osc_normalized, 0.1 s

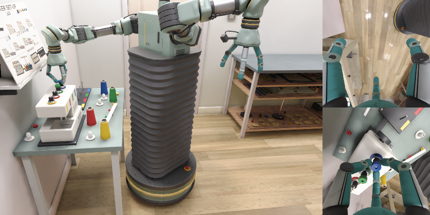R 574 -195 253, 0 0 -100, -90 43 0, 25, tips 0 -20 146, 18 10 146, -18 11 146. L 164 587 440, 0 0 -100, 0 -100 0, 142, tips 0 82 147, 71 -41 147, -71 -41 147. Base. Camera 956 997 698, -61 -65 -46, -74 67 3

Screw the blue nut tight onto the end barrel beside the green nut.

[0.000, 0.000, 0.000, 0.000, -0.001, -0.037, 0.73, 0.000, -0.007, 0.000, -0.014, -0.004, 0.000, 0.010, -0.006, 0.000, 0.000, 0.000, 0.000, 0.000, 0.000, 0.000, -1.00, 0.000, 0.000, 0.000, 0.000, 0.000, 0.000, 0.000, 0.000, 0.000, 0.000, 0.000, 0.000]
